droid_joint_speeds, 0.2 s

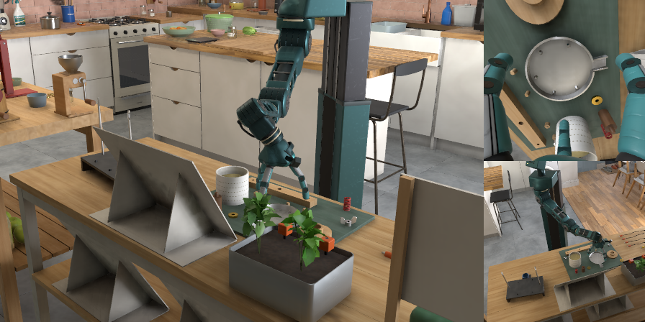R joints -59 60 45 41 -110 85, 314 518 91, 2 4 -100, 97 -25 1, 148, tips 0 -84 152, 73 42 152, -73 42 153. Torso joints 617. Base. Camera 778 1880 713, -24 -91 -34, -97 26 0

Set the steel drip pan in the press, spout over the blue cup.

[-0.03, 0.09, -0.27, -0.03, 0.02, -0.01, 0.00, 0.000, 0.000, 0.000, 0.000, 0.000, 0.000, 0.000, 0.000, 0.000, 0.000, 0.000, 0.000, 0.00]
